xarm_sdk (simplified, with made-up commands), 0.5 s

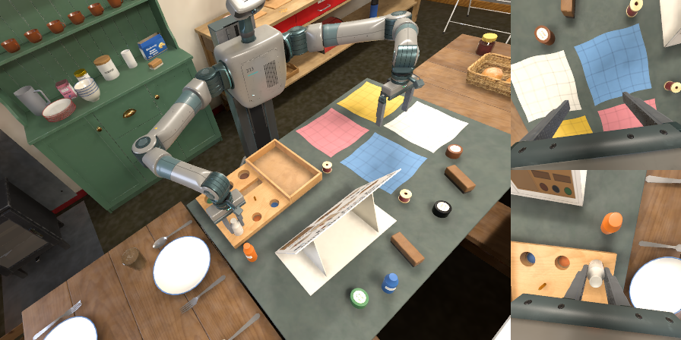R 624 -452 67, 0 0 -100, 11 -99 0, 37. L 611 317 164, 0 0 -100, 0 -100 0, 128. Base. Camera 1206 -486 985, -64 19 -75, 48 86 -19
right.set_servo_cartesian([623.8, -451.9, 67.2, 179.9, -0.1, 6.4])
right.set_gripper_position(246)
left.set_servo_cartesian([611.4, 316.9, 163.6, 180.0, 0.1, 0.1])
left.set_gripper_position(850)
base.move(0.0, 0.0, 0.0)

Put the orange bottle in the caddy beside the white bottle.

right.set_servo_cartesian([623.9, -451.7, 65.6, 180.0, -0.1, 6.4])
right.set_gripper_position(465)
left.set_servo_cartesian([611.5, 316.7, 163.5, 180.0, 0.1, 0.1])
